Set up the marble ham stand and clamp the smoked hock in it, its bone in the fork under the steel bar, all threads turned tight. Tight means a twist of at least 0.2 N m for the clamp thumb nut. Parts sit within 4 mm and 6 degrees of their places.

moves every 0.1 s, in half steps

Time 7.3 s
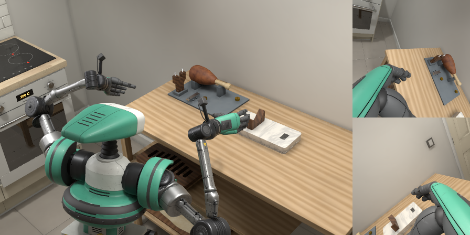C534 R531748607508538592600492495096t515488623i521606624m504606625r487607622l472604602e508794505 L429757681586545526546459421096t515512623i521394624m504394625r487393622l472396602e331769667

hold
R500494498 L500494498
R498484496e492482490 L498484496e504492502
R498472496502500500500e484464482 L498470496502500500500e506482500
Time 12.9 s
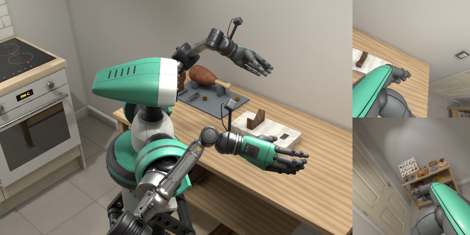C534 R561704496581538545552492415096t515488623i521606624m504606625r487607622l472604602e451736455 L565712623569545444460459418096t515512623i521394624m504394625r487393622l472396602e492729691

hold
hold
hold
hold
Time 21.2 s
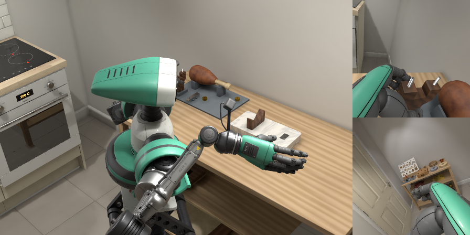C534 R561704496581538545552492415096t515488623i521606624m504606625r487607622l472604602e451736455 L479814791558557558571500430044t515483624i521424625m504424625r488423622l472421609e415787680

Lt500495500i500505500m500505500r500505500l500505500
Lm500505500r500505500l500505500
Lt500496500i500505500m500505500r500505500l500505500
Lt500496500i500504500m500505500r500505500l500505500
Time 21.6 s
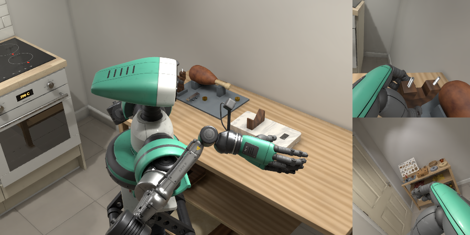C534 R561704496581538545552492415096t515488623i521606624m504606625r487607622l472604602e451736455 L479814791558557558571500430034t515478624i521429625m504429625r488429622l472427609e415787680

Lt500496500i500504500m500505500r500505500l500505500
Lt500496500i500504500m500505500r500505500l500505500
Lt500496500i500504500m500505500r500505500l500505500
Lt500496500i500504500m500505500r500505500l500505500
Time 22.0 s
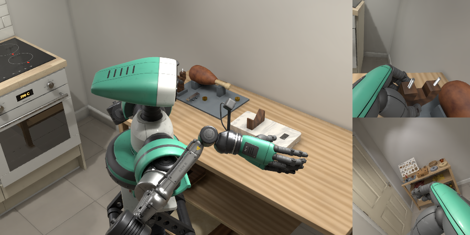C534 R561704496581538545552492415096t515488623i521606624m504606625r487607622l472604602e451736455 L479814791558557558571500430024t515473624i521434625m504435625r488435622l472433609e415787680

Lt500495500i500505500m500501500r500505500l500505500
Lt500500499i500505500r500500499l500505500
Lt500498499i500501500m500501499r500502499
Lt501491498i500502499m500504499
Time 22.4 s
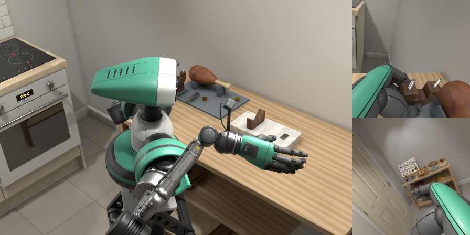C534 R561704496581538545552492415096t515488623i521606624m504606625r487607622l472604602e451736455 L479814791558557558571500430022t515474624i521437626m504436625r487437621l472439609e415787680

Lt501483496i500505498m500505499r500501500
Lt502480494i500508497m500506498r500502499
Lt501482495r500503499
Li499509497m500507497l500501500
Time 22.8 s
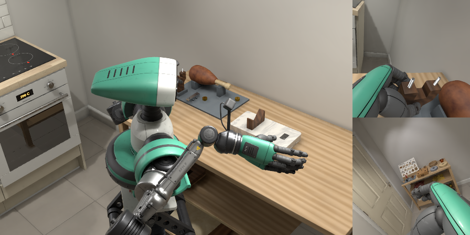C534 R561704496581538545552492415096t515488623i521606624m504606625r487607622l472604602e451736455 L479814791557557558571500430019t515471624i521437625m504437626r487437622l472440609e415787680

hold
hold
L502478498
L504456496
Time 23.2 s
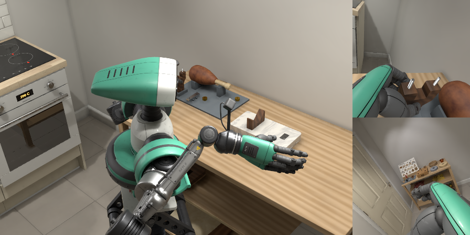C534 R561704496581538545552492415096t515488623i521606624m504606625r487607622l472604602e451736455 L479813790557558558571500430019t515471624i520437625m504437625r487437622l472441609e415787680

L514436488e490482510
L526428474e492482510
L541426457e500488510
L555430447e508492512
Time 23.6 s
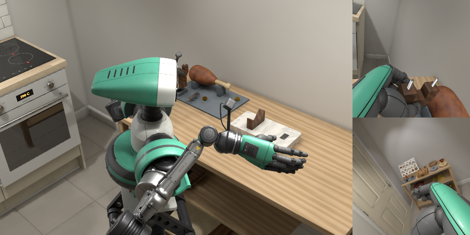C534 R560704496581538545552492415096t515488623i521606624m504606625r487607622l472604602e452736454 L483800786557557558571500430019t515471624i520437625m504437625r487438621l472441609e414784682

L565450435e514496514
L573470429e520498516
L577488427500498500500e524496520
L579496425e530494524
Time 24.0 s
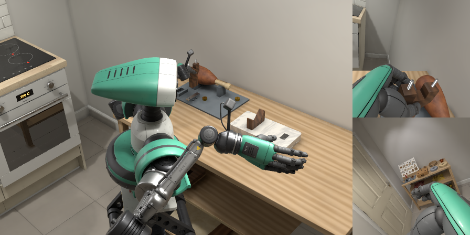C534 R561704496581538545552492415096t515488623i521606624m504606625r487607622l472604602e452736454 L497791772557557559572500430019t515471624i520437625m504438625r487438621l472441609e418783685

L579498423e534492526
L579500423e540488529
L579500425e548482533
L579500425e554478535
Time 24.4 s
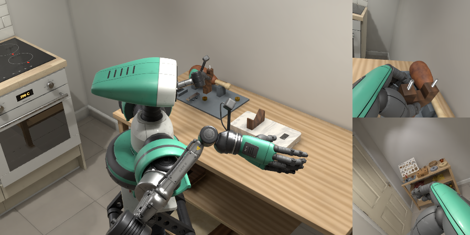C534 R561704496581538545552492415096t515488623i521606624m504606625r487607622l472604602e452736454 L514791755557557559572500431019t515471624i520437625m504438625r487438621l472441609e427780691

L577498423e563472537
L575500425498500500500e572490525
L575500427e582518507
L577498425500500500500
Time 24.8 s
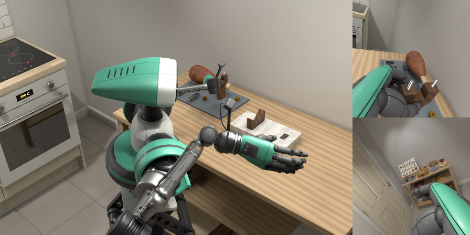C534 R561704496581538545552492415096t515488623i521606624m504606625r487607622l472604602e452736454 L531791739556558559573500431019t515471624i520437625m504438625r487438621l472441609e442779697

L577500423500500500500
L577500425
L579500425
L579498423e599564431
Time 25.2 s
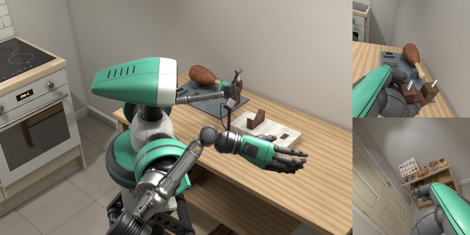C534 R561704496581538545552492415096t515488623i521606624m504606625r487607622l472604602e452736455 L550791720556558560573501432019t515471624i520437625m504438625r487438621l472441609e463787691

L579498423500500498500e599574405
L577502423e593552401
L577500423500500500500e585528407
L575500423e581518405
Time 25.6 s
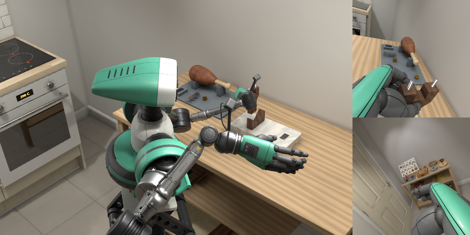C534 R561704496581538545552492415096t515488623i521606624m504606625r487607622l472604602e452736454 L565791705556558560573500432019t515471624i520437625m504438625r487438621l472441609e484799670

L575502423e575510401
L577504425e569492415
L575514425e561478433
L571528427e553472441
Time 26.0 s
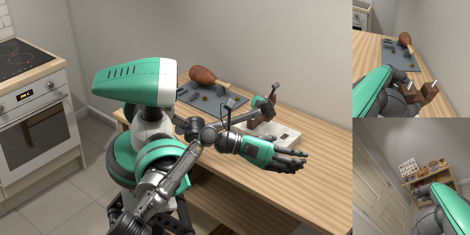C534 R561704496581538545552492415096t515488623i521606624m504606625r487607622l472604602e452736454 L582792688555558560573500432019t515471624i520437625m504438625r487438621l472441609e499797652

L565540435e545472445
L557546445500500498500e537474449
L541544457
L526532472498500500500
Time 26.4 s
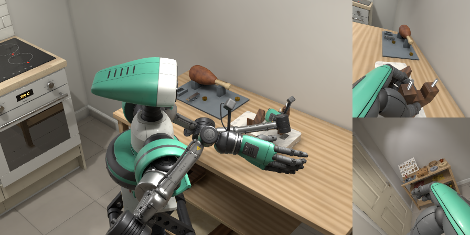C534 R561704496581538545552492415096t515488623i521606624m504606625r487607622l472604602e452736455 L596801674555557561574500432019t515471624i520437625m504438625r487438621l472441609e508792641

L512516488
L502504498
Lt501482495r500501500
hold
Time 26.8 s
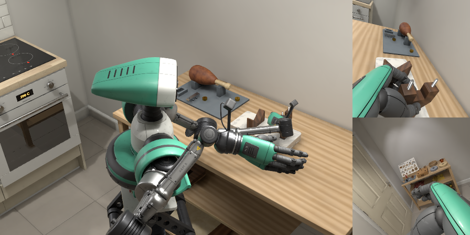C534 R561704496581538545552492415096t515488623i521606624m504606625r487607622l472604602e452736454 L598804672555558560574500432019t515471624i520437625m504438625r487438621l472441609e509790639

hold
L504500498504502506500
L510498496506502514500
L514498496510504518500e520474500
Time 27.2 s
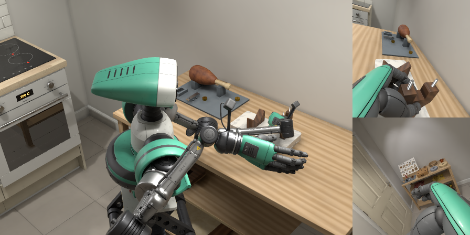C534 R561704496581538545552492415096t515488623i521606624m504606625r487607622l472604602e452736454 L599804672553559561573505432019t515471624i520437625m504438625r487438622l472441609e510789638

L514498494512506520500e520470504
L512498496510504518500e518472500
L510498498506502514500e516478496
L504504498502502508500e508488500
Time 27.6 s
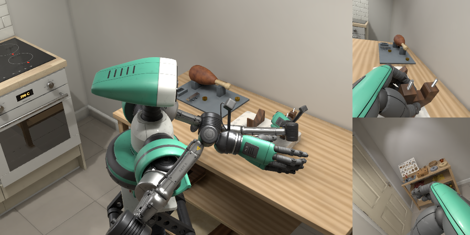C534 R561704496581538545552492415096t515488623i521606624m504606625r487607622l472604602e452736454 L602804671547560564569520431019t515471624i520437625m504438625r487438622l472441609e514783638

L502506498
L508504500
L512504500
L502502502498500492500e500502510
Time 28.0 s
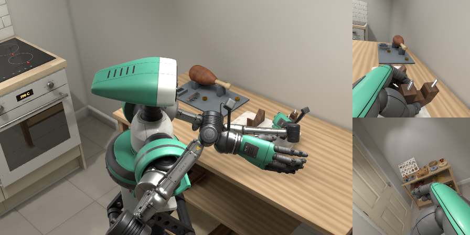C534 R561704496581538545552492415096t515488623i521606624m504606625r487607622l472604602e451736455 L603805671547561564569521430019t515471624i520437625m504438625r487438622l472441609e516780637

L488504504496500484500
L482508506496500482500
L482510504496500482500
L484510502498500484500
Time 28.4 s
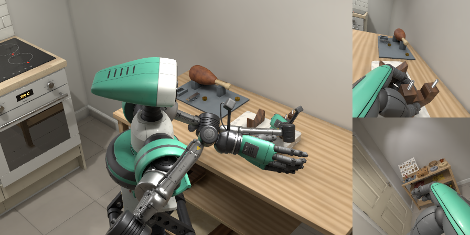C534 R561704496581538545552492415096t515488623i521606624m504606625r487607622l472604602e452736455 L601806671553557563571511430019t514471624i520437625m504437625r487438622l472441609e511787642

L486508502498500490500
L492504500
L496502500500500498500
hold
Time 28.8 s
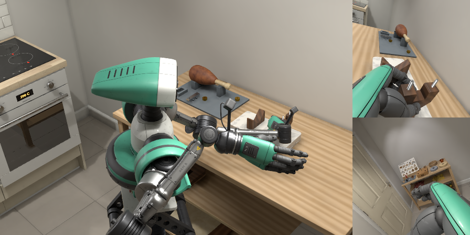C534 R561704496581538545552492415096t515488623i521606624m504606625r487607622l472604602e452736454 L599808672557555562571506430019t514471624i520437625m504437625r487438622l472441609e508790644

hold
L500508500
L500518500498500500500
L500520500
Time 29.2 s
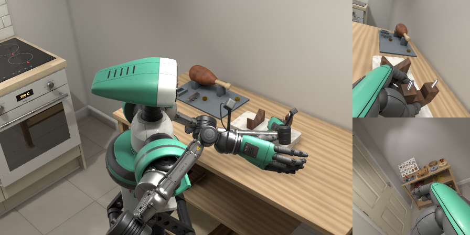C534 R561704496581538545552492415096t515488623i521606624m504606625r487607622l472604602e452736454 L599810672557555561571505430019t514471624i520437625m504437625r487438622l472441609e508790643

L500516500t501486496i500507498m501505498
Lt500495499i500502499m500502499r500501500
L498502500t500501500i500499500m500499500r500499500l500499500
Lt500501500i500499500m500499500r500498500l500498500
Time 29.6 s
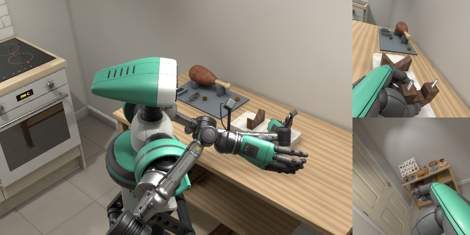C534 R561704496581538545552492415096t515488623i521606624m504606625r487607622l472604602e452736454 L599812672557555561571505430021t515472625i520436625m504437625r487438622l472441609e508791643

Lt500502500i500498500m500498500r500497500l500497500
Lt500502500i500498500m500498500r500497500l500497500
Lt500505500i500495500m500494500r500493500l500493500
Lt500508500i500490500m500490500r500489500l500488501
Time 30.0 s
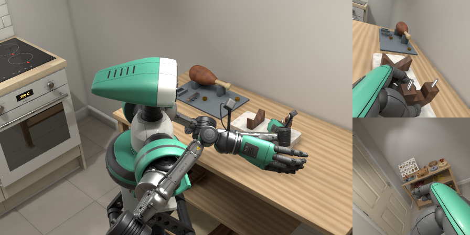C534 R561704496581538545552492415096t515488623i521606624m504606625r487607622l472604602e452736454 L599812672557555561571505430027t515475625i521433625m504433625r487433622l472436609e508791643

Li500492500l500488500
Ll500491500
hold
hold
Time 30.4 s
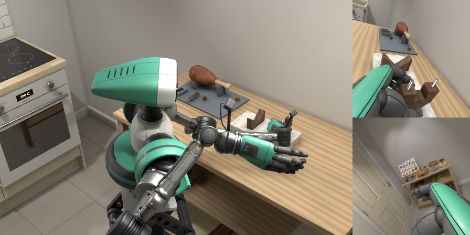C534 R561704496581538545552492415096t515488623i521606624m504606625r487607622l472604602e452736454 L599812672557555561571505430042t514482625i521425625m504425625r487424622l472423610e508791643

Ll501499500
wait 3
L500476500
L500452500
L500432500
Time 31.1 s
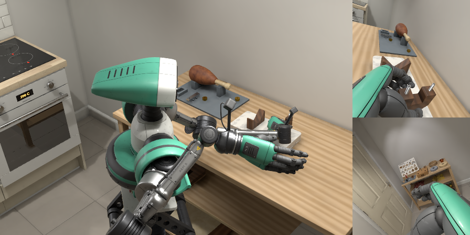C534 R561704496581538545552492415096t515488623i521606624m504606625r487607622l472604602e452736454 L599807672557555561571505430042t514482625i521425625m504425625r487424622l473422609e508790644

L498420504t501502500i500497500m500497500r501498500l500497500
L488418516502504502500t501508500i500492500m500491500r501492500l500494500
L474430534504508508500t500513500i500487500m500487500r500487500l500488499e487498552
L457460559506514514500t500517500i500484500m500484500r500484500l500486498e461520567
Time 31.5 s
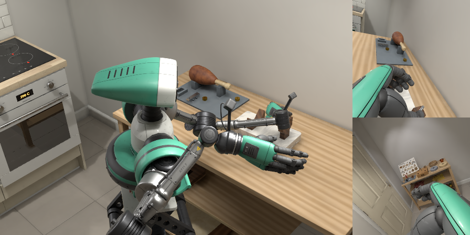C534 R561704496581538545552492415096t515488623i521606624m504606625r487607622l472604602e452736454 L596791675557556560569508428057t515489625i521417625m504417625r488416622l473415609e508788651

L443486577508520518500t500518500i500486501m500483500r500483500l500486496e435546561
L437498585508522520500t500517498i500486500m500483500r500483500l500488495e421558545
L435498587510522520500t500511498m500488500r500488499l499490495e417546545
L435498585510522520500i500493498
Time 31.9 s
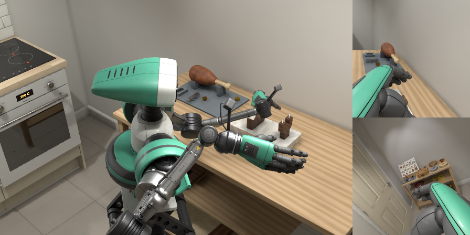C534 R561704496581538545552492415096t515488623i521606624m504606625r487607622l472604602e452736455 L583789693558561554554521418096t515510624i521398625m504396626r487395622l472398604e492798663

L435498585510522520500
L437500585510522520500
L437498585508522520500e407488569
L437498585508520520500e405478567
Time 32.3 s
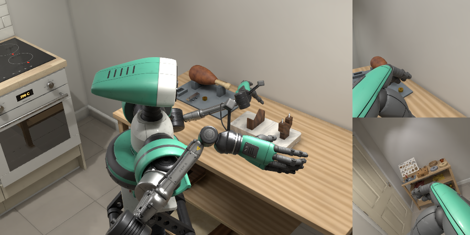C534 R561704496581538545552492415096t515488623i521606624m504606625r487607622l472604602e452736455 L569789711558566548535534413096t515512623i521398625m504394626r488393621l472396602e472799678

L435498585510520520500e401468561
L437498585510522520500
L437496583508522520500
L437498583508522520500
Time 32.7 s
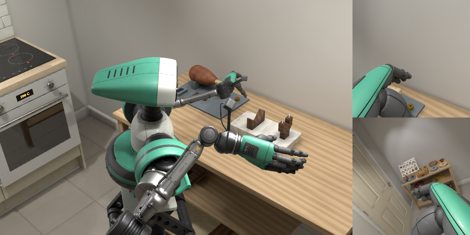C534 R561704496581538545552492415096t515488623i521606624m504606625r487607622l472604602e452736454 L555789730555571544514544411096t515512623i521398625m504394626r488393621l472396602e450791690

L437496583508522520500
L437498583510522520500
L437498585510522520500e430468501
L437498585508520520500e442472499
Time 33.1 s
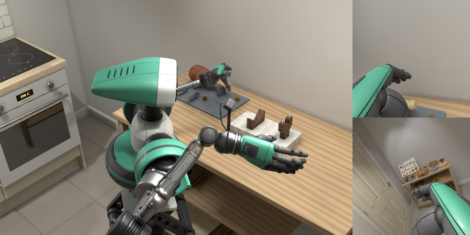C534 R561704496581538545552492415096t515488623i521606624m504606625r487607622l472604602e452736454 L541789748551577539491550414096t515512623i521398625m504394626r488393621l472396602e432782692

L437496585510520520500e452474497
L437498585510522520500
L437498585510522522500
L437498585510520522500
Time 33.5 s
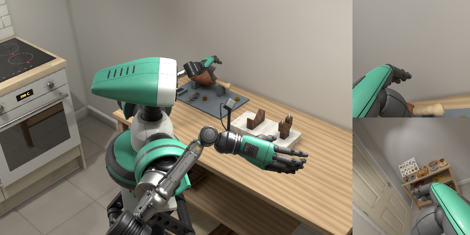C534 R561704496581538545552492415096t515488623i521606624m504606625r487607622l472604602e452736454 L527789767545581537468553421096t515512623i521398625m504394626r488393621l472396602e422775692

L437498585508522520500
L437500583508522520500
L439502581510522520500e500456516
L447514573508518518500e514484512
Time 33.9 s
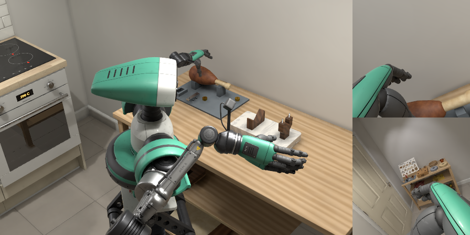C534 R560704496581538545552492415096t515488623i521606624m504606625r487607622l472604602e452736455 L513790785538585535448551432096t515512623i521398625m504394626r488393621l472396602e420764695

L455528561506516514500e522504510
L472538536506510508500
L488540514
L498524502
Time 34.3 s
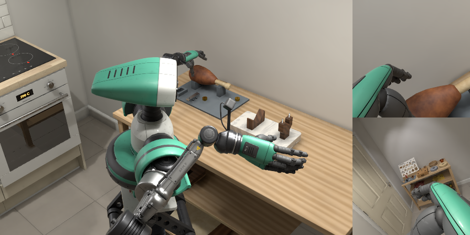C534 R561704496581538545552492415096t515488623i521606624m504606625r487607622l472604602e452736454 L507797794535586536440550438096t515512623i521398625m504394626r488393621l472396602e423765697

hold
hold
hold
L506520508
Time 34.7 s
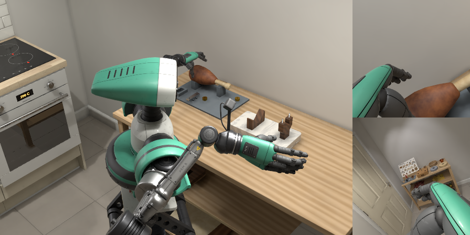C534 R561704496581538545552492415096t515488623i521606624m504606625r487607622l472604602e452736454 L507798794535586536440550438096t515512623i521398625m504394626r488393621l472396602e423766697

L514540516
L518550522500502500500
L518554524
L518552526
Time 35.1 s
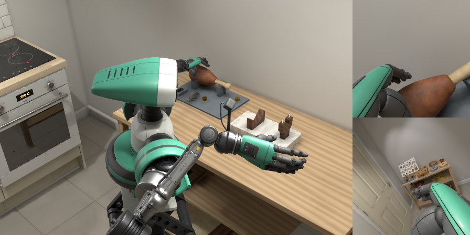C534 R561704496581538545552492415096t515488623i521606624m504606625r487607622l472604602e452736454 L510808798535587535439550439096t515512623i521398625m504394626r488393621l472396602e431767699

L516548524500498500500
L514538516
L512528510
L506516506
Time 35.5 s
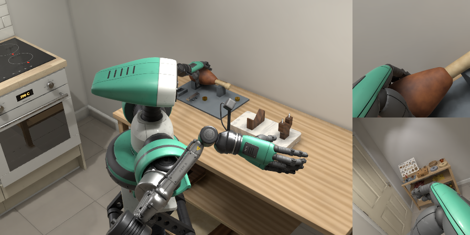C534 R561704496581538545552492415096t515488623i521606624m504606625r487607622l472604602e452736454 L514817802536586536440550438096t515512623i521396625m504394626r488393621l472396602e441772699

L502508502i501497499
hold
hold
Lt500498501i499500500m500503500r500504500l500502501
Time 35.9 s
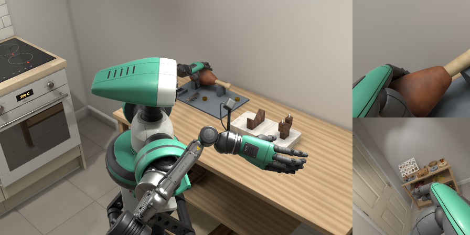C534 R561704496581538545552492415096t515488623i521606624m504606625r487607622l472604602e452736454 L514818802535587536439550438096t515512623i521394624m504394626r488393621l472396602e442773699

Lt500496501i500501500m500505499r500506500l501504502
Lt500495501m500504500r500506500l501500500
Lt500493501m500505500r500506500l500498499
L500502500500500500500t500498501i500499500m500506500r500501500
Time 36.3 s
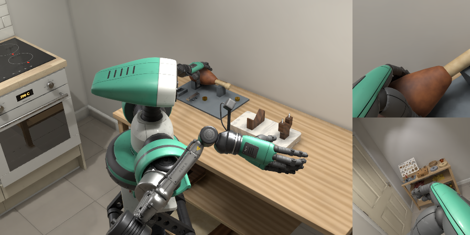C534 R561704496581538545552492415096t515488623i521606624m504606625r487607622l472604602e452736454 L514818802535587536439550438096t515510623i521395624m504399625r488398621l472396603e442773699

Li500501501m501500500r500502501l499500500
Lt500487504i499511503m500502501r500504501
Lt500475504i499518504m500506501r500505501
Lt501466502i499520503m500509500r500507501
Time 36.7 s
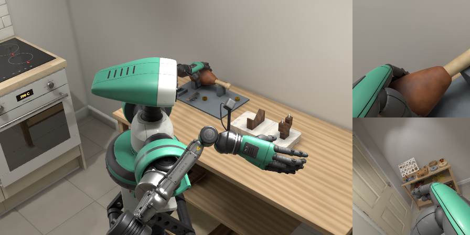C534 R561704496581538545552492415096t515488623i521606624m504606625r487607622l472604602e452736454 L514818802535587536439550438087t515503626i521401626m504401626r487399621l471397603e442773699

Lt500469502m500509500r500508501
Lm500509500r501508501l501500500
Lm500509500r501509501
hold
L500494500
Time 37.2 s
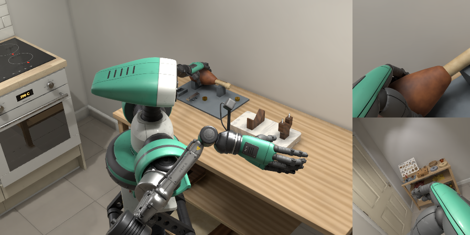C534 R561704496581538545552492415096t515488623i521606624m504606625r487607622l472604602e452736454 L514818802535586536439550438080t516499626i521404626m504403626r488402622l472397603e442773699

L500478500
L500454500
L500424500t498474500i500512501m500507500l500501501
L500400496
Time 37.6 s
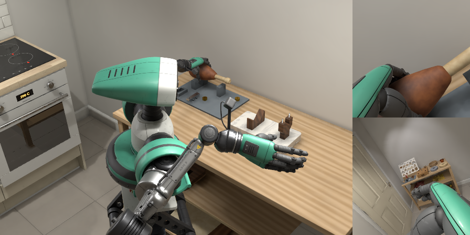C534 R561703497581538545552491415096t515488623i521606624m504606625r487607622l472604602e452736455 L514808803535587535439550438079t516500626i520406627m504404626r488403622l472398603e438768701

L506390488
L514394480t497474501i501510501l500502501
L527418456
L541444429500500500500t497474501l499502501
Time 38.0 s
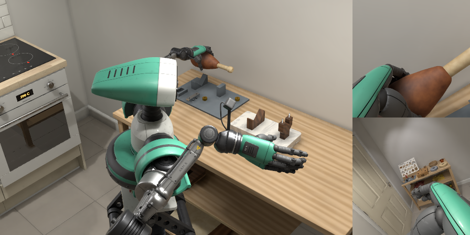C534 R561704497581538545552491415096t515488623i521606624m504606625r487607622l472604602e452736454 L518790796535587535439550438080t515500626i521407627m504404626r488403622l473401605e432760701

L549468415
L553480409i500509501m501506500l500502501e480518488
L553488405e486518490
L553492405e494520492
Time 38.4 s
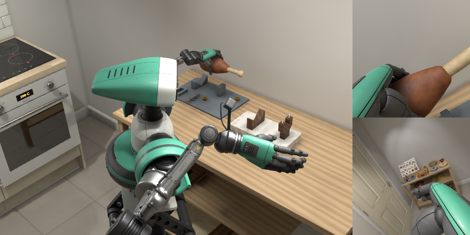C534 R561704497581538545552491415096t515488623i521606624m504606625r487607622l472604602e452736454 L530788776535587536439550438080t515501626i521407627m504404626r488403622l473402606e427764699

L555494405500498500500e502516496
L555492405e508508500
L555492405e514502504
L555494405e518496508
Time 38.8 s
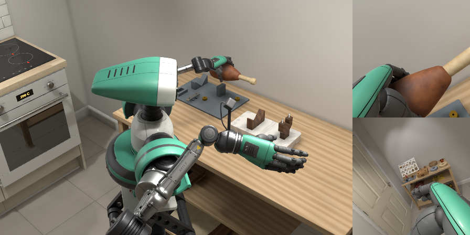C534 R561704497581538545552491415096t515488623i521606624m504606625r487607622l472604602e451736454 L542788756534587536440550437080t515501626i521407627m504404626r488403622l473402606e428766698

L555494405500500500500e524484514
L553494405e530470518
L555492405e540452521
L555492405
